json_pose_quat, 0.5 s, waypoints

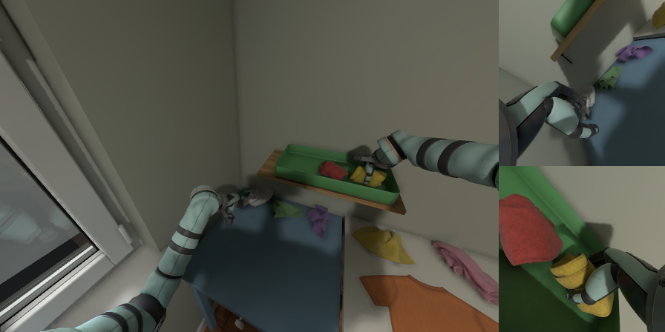R 710 -227 1085, 3 -1 -100, 99 -17 4, 36, tips 12 15 104, 18 63 105, 3 64 105. L 529 218 963, 17 -4 -98, -96 22 -17, 40, tips 13 -13 104, 18 -65 105, 4 -66 105. Base. Head 17 29. Camera 116 27 1457, 80 26 -53, 30 -96 -2
{"right": {"position": [0.710, -0.227, 1.085], "rotation": [0.014, 0.764, 0.645, 0.011], "gripper": 0.036, "thumb": [0.012, 0.015, 0.104], "index": [0.018, 0.063, 0.105], "middle": [0.003, 0.064, 0.105]}, "left": {"position": [0.529, 0.218, 0.963], "rotation": [0.053, -0.620, 0.780, -0.069], "gripper": 0.040, "thumb": [0.013, -0.013, 0.104], "index": [0.018, -0.065, 0.105], "middle": [0.004, -0.066, 0.105]}, "base": [0.000, 0.000, 0.000], "head": [0.300, 0.500]}

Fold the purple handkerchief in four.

{"right": {"position": [0.713, -0.227, 1.086], "rotation": [0.016, 0.764, 0.645, 0.011], "gripper": 0.057, "thumb": [0.012, 0.004, 0.104], "index": [0.018, 0.075, 0.105], "middle": [0.003, 0.075, 0.105]}, "left": {"position": [0.529, 0.219, 0.963], "index": [0.018, -0.064, 0.105]}, "head": [0.288, 0.501]}
